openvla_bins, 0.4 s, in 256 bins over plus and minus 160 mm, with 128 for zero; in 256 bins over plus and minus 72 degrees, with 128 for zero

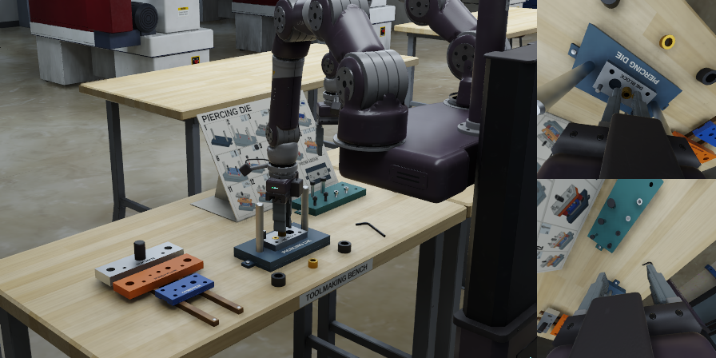R 173 -77 1892, 0 94 33, 100 -2 7, 70. L 33 106 1716, 0 94 34, -36 31 -88, 23. Base. Camera 736, 0 -94 -33

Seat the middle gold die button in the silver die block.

128 128 128 128 128 128 190 128 130 129 128 128 128 0 128 128 128
